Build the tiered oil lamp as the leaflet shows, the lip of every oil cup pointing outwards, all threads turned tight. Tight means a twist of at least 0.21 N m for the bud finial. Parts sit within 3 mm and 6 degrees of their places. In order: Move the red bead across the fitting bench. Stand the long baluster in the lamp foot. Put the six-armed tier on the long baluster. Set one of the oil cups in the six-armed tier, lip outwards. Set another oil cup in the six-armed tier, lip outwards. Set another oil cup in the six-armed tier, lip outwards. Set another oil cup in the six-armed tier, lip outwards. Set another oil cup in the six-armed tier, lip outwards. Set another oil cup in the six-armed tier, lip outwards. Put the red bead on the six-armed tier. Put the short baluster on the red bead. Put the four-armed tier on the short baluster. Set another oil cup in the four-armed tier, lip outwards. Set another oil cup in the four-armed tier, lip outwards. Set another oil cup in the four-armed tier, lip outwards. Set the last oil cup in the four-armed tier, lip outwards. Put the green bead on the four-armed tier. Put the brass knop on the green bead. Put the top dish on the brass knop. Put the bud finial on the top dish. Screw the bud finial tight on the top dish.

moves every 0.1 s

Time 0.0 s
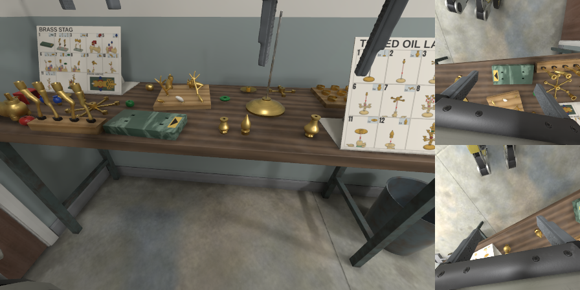C537 R531517313500600500409500541110e565476251 L443501350500600500409500541110e419479291 E524537

hold
R500499500 L500499500
R500495500e500495500 L500495500e500495500
R500490500e500489500 L500490500e500489500
R500485500e500484500 L500485500e499484500
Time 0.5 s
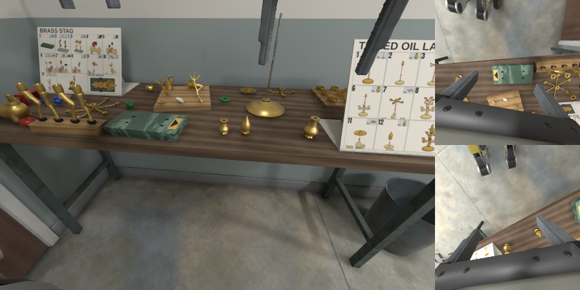C537 R531517313500600500409500541110e564476251 L443501350500600500409500541110e420479290 E524537

R500481500e500481500 L500481500e500481500
R500476500e499480500 L500476500e502479501
R500474500e498480501 L500474500e504478501
R500477500e499480500 L500477500e502479500
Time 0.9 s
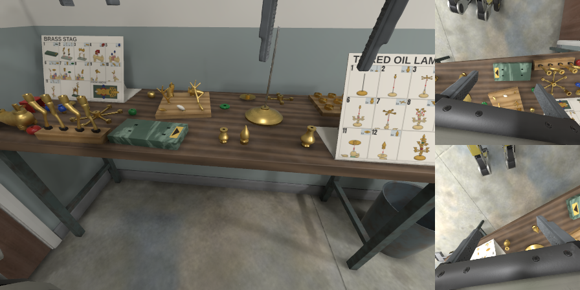C537 R531515313500600500409500541110e564476251 L443499350500600500409500541110e421479291 E524537

R500480500e500480500 L500480500e500480500
R500481500e500480500 L500480500e500480500
R500481500e500480500 L500481500e499480500
R500480500e500480500 L500480500e499480500
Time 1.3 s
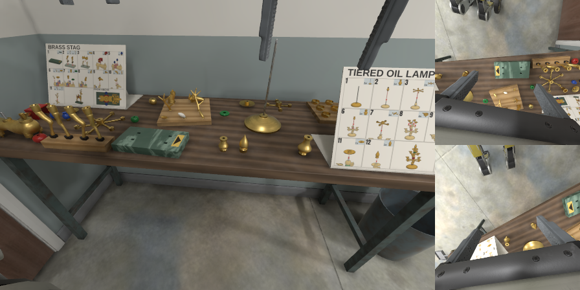C537 R531516313500600500409500541110e564476251 L443499350500600500409500541110e421479291 E524537

R500479500e500480500 L500479500e500479500
R500480500e500480500 L500480500e500480500
R500480500e500480500 L500480500e500480500
R500481500e500480500 L500481500e499480500
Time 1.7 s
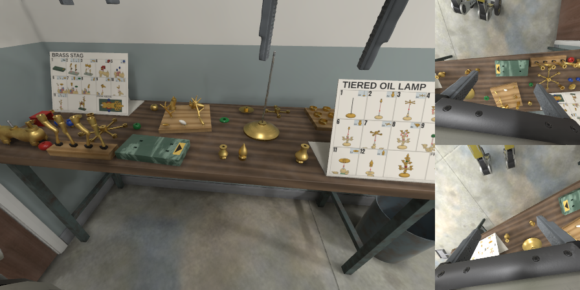C537 R530515313500600500409500541110e564476251 L443499350500600500409500541110e421479291 E524537

R500480500e500480500 L500480500e500480500
R500481500e500480500 L500481500e499480500
R500480500e500480500 L500480500e499480500
R500480500e500480500 L500480500e499480500
